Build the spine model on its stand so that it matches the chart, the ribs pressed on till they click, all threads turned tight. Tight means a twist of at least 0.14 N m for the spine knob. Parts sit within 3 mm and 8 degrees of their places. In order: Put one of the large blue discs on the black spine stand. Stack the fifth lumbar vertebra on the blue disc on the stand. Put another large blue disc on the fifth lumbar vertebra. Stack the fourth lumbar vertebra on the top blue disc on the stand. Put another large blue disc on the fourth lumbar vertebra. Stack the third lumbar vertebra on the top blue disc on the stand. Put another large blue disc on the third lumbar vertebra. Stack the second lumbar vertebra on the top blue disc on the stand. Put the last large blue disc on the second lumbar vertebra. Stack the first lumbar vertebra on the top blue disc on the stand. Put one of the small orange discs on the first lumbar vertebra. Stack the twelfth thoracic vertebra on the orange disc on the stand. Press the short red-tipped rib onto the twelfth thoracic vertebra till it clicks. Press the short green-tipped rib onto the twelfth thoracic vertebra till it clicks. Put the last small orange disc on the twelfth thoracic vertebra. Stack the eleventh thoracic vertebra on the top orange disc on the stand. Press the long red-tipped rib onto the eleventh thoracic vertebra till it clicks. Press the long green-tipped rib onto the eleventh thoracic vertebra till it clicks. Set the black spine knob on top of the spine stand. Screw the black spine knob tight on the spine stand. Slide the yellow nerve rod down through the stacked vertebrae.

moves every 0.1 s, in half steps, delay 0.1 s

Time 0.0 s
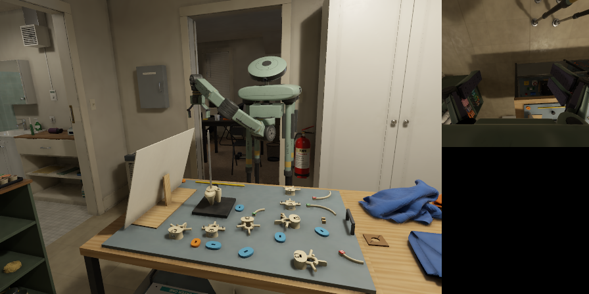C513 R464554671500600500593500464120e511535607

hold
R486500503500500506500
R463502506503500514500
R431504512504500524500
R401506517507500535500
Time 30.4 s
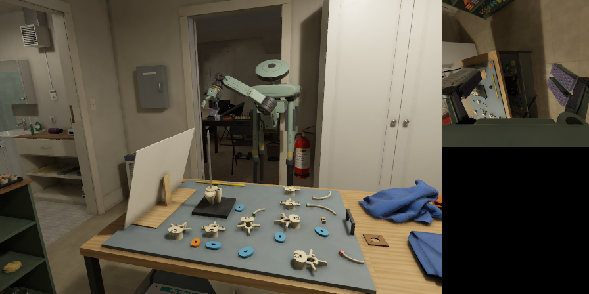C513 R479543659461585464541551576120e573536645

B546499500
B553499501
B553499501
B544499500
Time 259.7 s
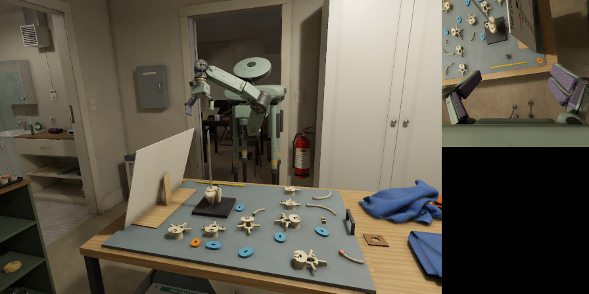C513 R475534565496589455411518542120e555526593

B465500500
B451500500
B443500499
B440500499
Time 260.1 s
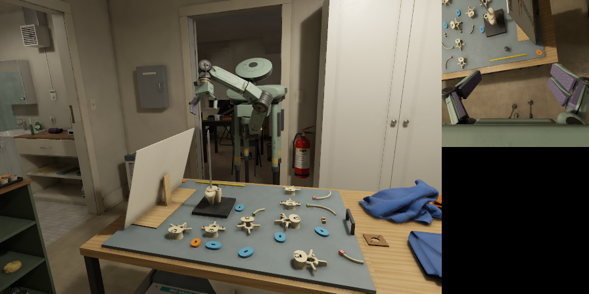C513 R480534580496589455411518542120e559526604

B444500499
B452500500
B466500500
B483500500
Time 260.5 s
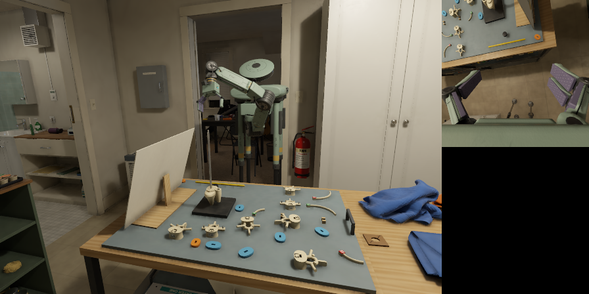C513 R488533603496589454411518542120e568526629

hold
hold
hold
hold
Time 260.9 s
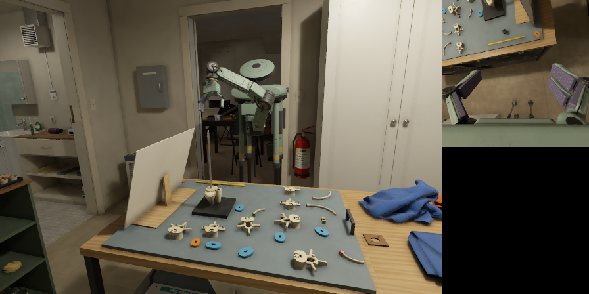C513 R488534602496589454411518542120e568526630

hold
hold
hold
B505500500
B517500500
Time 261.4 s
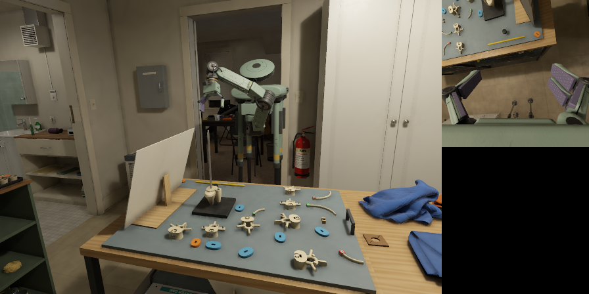C513 R488534603496589454411518542120e568526630

B532500500
B546500500
B555500500
B559500501
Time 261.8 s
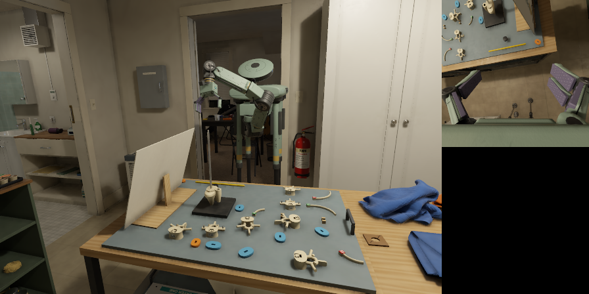C513 R483534589496589454411518542120e564526619

B557500501
B549500500
B535500500
B518500500
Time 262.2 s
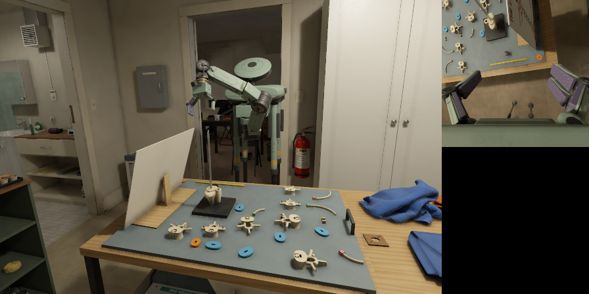C513 R476535568496589455411518542120e556526597

hold
hold
hold
hold
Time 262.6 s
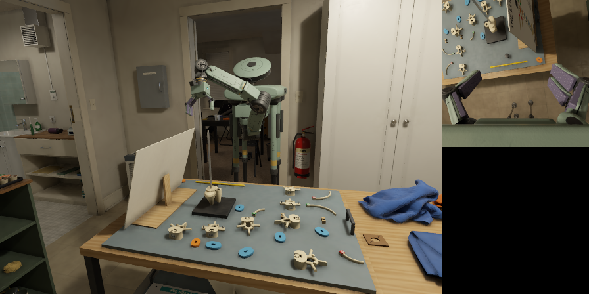C513 R475534566496589454411518542120e555526593

hold
hold
hold
B495500500
B484500500
